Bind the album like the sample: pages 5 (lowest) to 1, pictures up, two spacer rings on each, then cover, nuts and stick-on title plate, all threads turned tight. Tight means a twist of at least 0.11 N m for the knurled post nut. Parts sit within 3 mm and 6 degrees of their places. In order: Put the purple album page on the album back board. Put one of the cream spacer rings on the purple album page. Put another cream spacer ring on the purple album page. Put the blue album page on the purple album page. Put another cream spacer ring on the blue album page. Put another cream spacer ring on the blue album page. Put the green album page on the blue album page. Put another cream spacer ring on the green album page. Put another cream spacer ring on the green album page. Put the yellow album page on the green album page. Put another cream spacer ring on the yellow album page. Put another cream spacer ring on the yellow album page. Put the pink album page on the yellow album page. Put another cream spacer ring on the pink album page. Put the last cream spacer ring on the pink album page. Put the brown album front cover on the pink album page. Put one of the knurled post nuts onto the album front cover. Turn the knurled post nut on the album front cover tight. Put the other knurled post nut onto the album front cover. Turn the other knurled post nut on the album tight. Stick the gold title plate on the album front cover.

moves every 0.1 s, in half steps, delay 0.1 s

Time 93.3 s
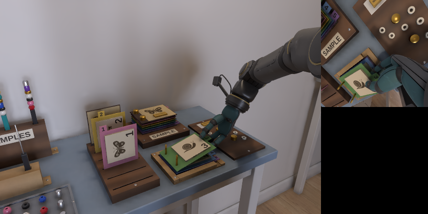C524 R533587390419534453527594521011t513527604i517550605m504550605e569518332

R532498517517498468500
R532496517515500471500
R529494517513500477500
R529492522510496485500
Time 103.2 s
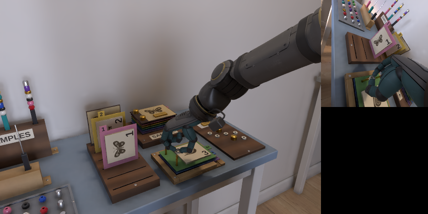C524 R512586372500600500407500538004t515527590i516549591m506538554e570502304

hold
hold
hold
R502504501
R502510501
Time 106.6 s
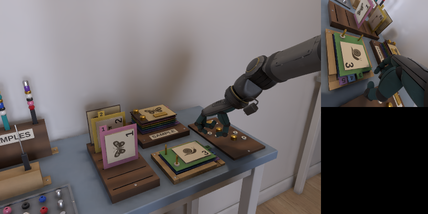C524 R543588399500600500411500545013t514521590i514557592m506537562e584514320

R599512586
R578508570
R557504551
R533502530501502498500
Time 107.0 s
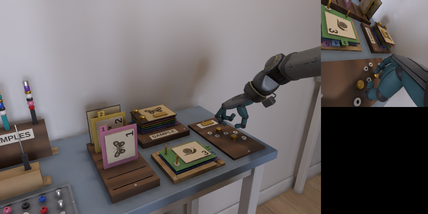C524 R558590413500600500412500548013t514521590i514557592m506537562e588524329

hold
hold
hold
R500498500500500500500
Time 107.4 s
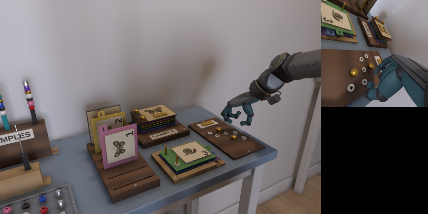C524 R561591416500600500413500549013t514521590i514557592m506537562e588525330

hold
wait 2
R499516502
R499530502
R499542502
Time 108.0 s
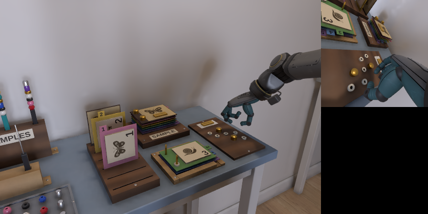C524 R561592416500600500413500549013t514521590i514557592m506537562e588526330

R499540502
R500534500
R498524499
R498514499
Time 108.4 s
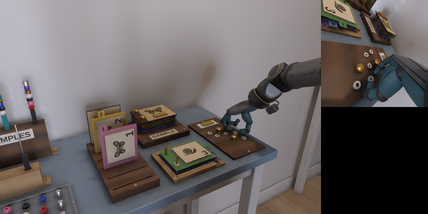C524 R561599416500600500413500548013t514521590i514557592m506537562e589528331

hold
hold
Rt500503500i500498500
Rt500505500i500495500
hold
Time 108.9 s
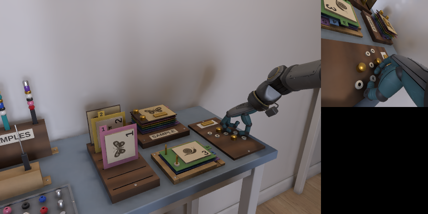C524 R561599416500600500413500549010t514523590i514555591m506537562e589528331

Ri501496500
Ri501496500
Rt500502500i500496501
Ri500496501
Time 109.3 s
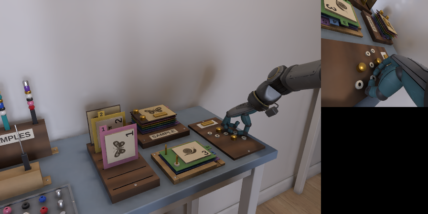C524 R561599416500600500413500549004t514527590i515550591m506537562e589528331

Rt501498500i499500500
Rt501501499i501499499
Rt501503498i501498498m500500497
Rt500503499
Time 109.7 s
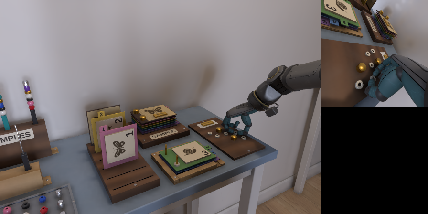C524 R561599416500600500413500549004t515527590i516549591m506537561e589528331

Rt500503499i500496499
Rm500500497
hold
Rm500500497
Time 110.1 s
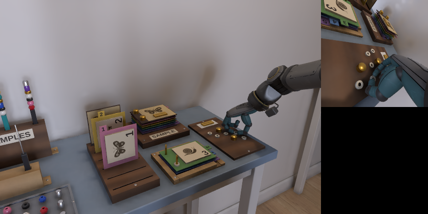C524 R561599416500600500413500549004t515527590i515548591m506537557e589528331

hold
hold
R500492500m500500498
R498484499
R491474496t501504499
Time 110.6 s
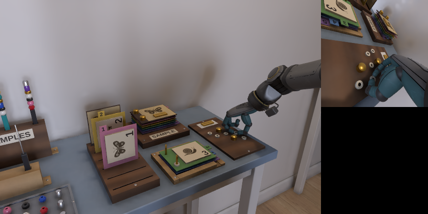C524 R561598416500600500413500548003t515527590i515548591m506537554e589527331

R476466489
R450462474500496500500
R423462457500494500500
R397466442500492500500e476450464
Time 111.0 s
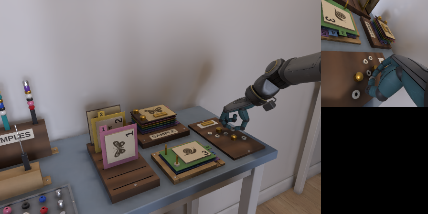C524 R555593412500600500412500547003t515527591i515548591m506537554e587522328

R381470434500490500500
R374474429499490502500
R371478427499490502500
R371482427499492502500
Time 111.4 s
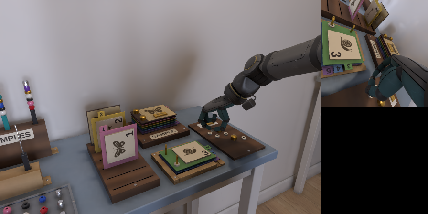C524 R535588401500600500410500543003t515527591i515548592m506537554e581514322

R371484427498492499500
R377488432498492499500
R388490437t500505498i501496498
R411494450499496502500
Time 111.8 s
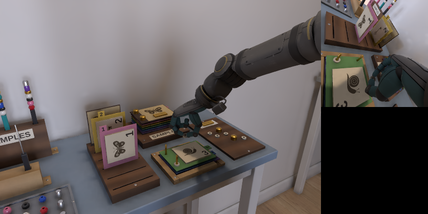C524 R514586389501600500408501539003t515527591i515548591m506537554e573508318

R435496464
R463498480
hold
hold
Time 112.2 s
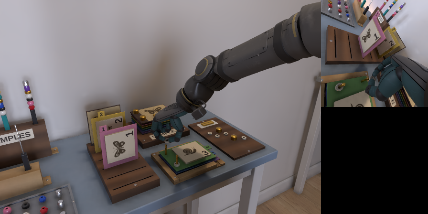C524 R506585384500600500407500538003t515527591i516548592m506537554e570507317

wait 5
R501500503
hold
hold
hold
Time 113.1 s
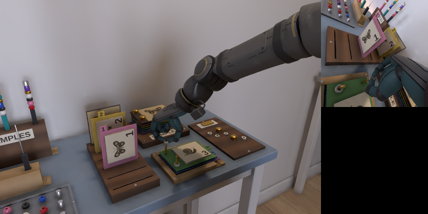C524 R506585384500600500407500538003t515527591i516548592m506537554e570507317

R499504497
R499510494
R499514494
R499516497
R500518500
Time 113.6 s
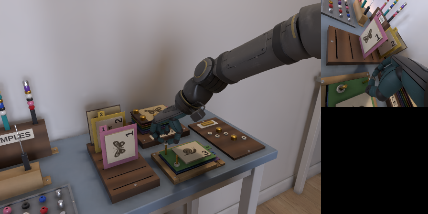C524 R506587384500600500407500538003t515527591i516548592m506537554e570507317

R500522500
R499530502
R499536502t500503499i500497499
R500530500t500501500i500499500
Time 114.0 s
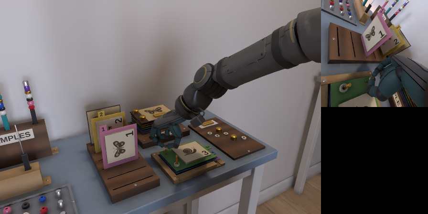C524 R506591384500600500407500538003t515527591i516548592m506537554e570509320

Rt500499500i500501500
Rt500498500i500502500
Rt500497500i500503500
Rt500497500i500503500
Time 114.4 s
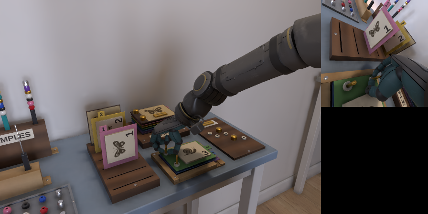C524 R506594383500600500407500538007t515524591i515551592m506537554e571509321

Rt500497500i500503500
Rt500499500
hold
Ri500501500
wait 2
R499478502t500497500i499504500m500500502
R499456502t500498500m500500503
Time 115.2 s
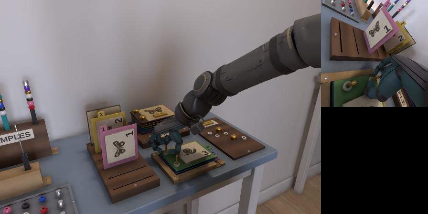C524 R505593384500600499407500538011t514522591i515555592m506537555e571509321

R501438503m500499507
R502440501m500500505
R500458500m499500505
hold
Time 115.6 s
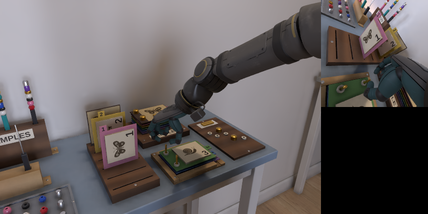C524 R506584384500600500407500538013t514522591i514557592m506537561e569506316

hold
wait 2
Rt500499501i500501502
Rt500494507i499508508m500500509
Rt500483513i500519513m499512529
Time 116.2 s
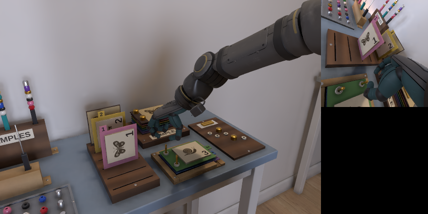C524 R505583384500600500407500538015t514520593i514560595m505536564e569506316

Rt500475512i502525510m499537540
Rt499475505i504521504m499549532
Rt498484500m500536514
Rt498492498i502505499m500520501
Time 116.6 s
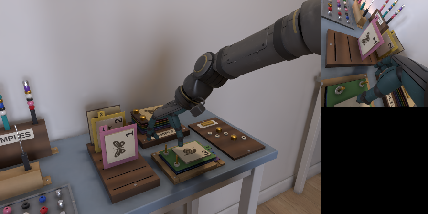C524 R505583384500600500407500538078t514493604i517587605m504579606e569506316

Rm500510499
hold
Rt500499500
hold
hold
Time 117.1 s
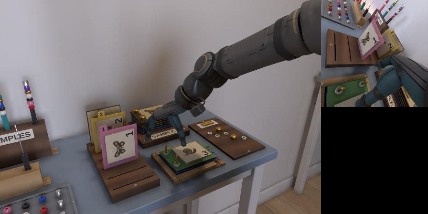C524 R505583384500600500407500538081t512489603i518588605m504589605e569506316

hold
R501496503t500503501i500499500m500499500
R502482508t500511501i500494500m500493500
R499464516500504500500t500516501i500489500m500488500
R489440527502512501500i500490500m500487500
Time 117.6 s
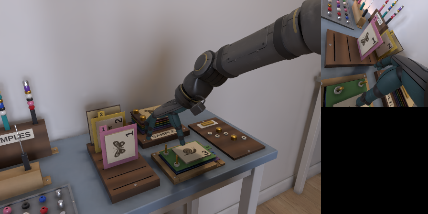C524 R506581385500600499408500538070t513499605i517581606m504583605e569506315

R475420536502522501500t500511500i500489500m500487500
R455406542502534501500t500512500i500488500m500488500
R434402545502542501500t500513500i500489500m500488500
R412408542502548501500t500512500i500489500m500488500
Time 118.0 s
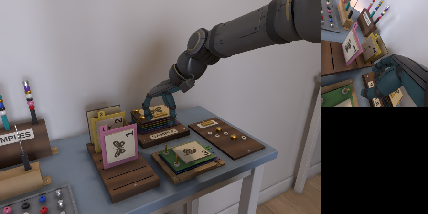C524 R498565392500600500417499555037t513515605i517565605m504565605e563504314

R393420537502550501500t500510500i500489500m500489500
R381440526503554502500t500502500i500497500m500499500
R377462514503556502500i500498500m500499500
R393490498503554502500t500500499i500498500
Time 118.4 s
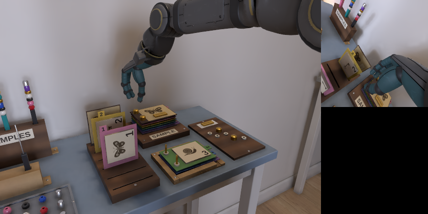C524 R479556396499600501437499578027t513520605i517559606m504560605e551506317

R412514487503548502500t501505499i500495499m500497500
R442530478503534502500t500502500i500497500m500498500
R465534477502520501500i500498500m500499500
R485524483t500504499i500496499m500498499
